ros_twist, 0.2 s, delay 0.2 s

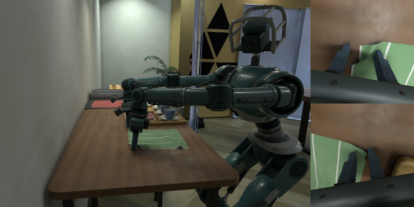R 605 -116 823, 0 25 -97, 35 -91 -24, 22. L 605 113 816, 13 -3 -99, -17 -99 1, 46. Base. Camera 693 1033 1185, -18 -96 -21, -98 18 2

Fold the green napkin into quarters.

right_twist: {linear: {x: -0.001, y: -0.022, z: 0.005}, angular: {x: 0.00, y: 0.00, z: 0.00}}
right_gripper: {position: 0.022}
left_twist: {linear: {x: 0.003, y: 0.043, z: 0.009}, angular: {x: 0.00, y: 0.00, z: 0.00}}
left_gripper: {position: 0.046}
cmd_vel: {linear: {x: 0.000, y: 0.000}, angular: {z: 0.00}}
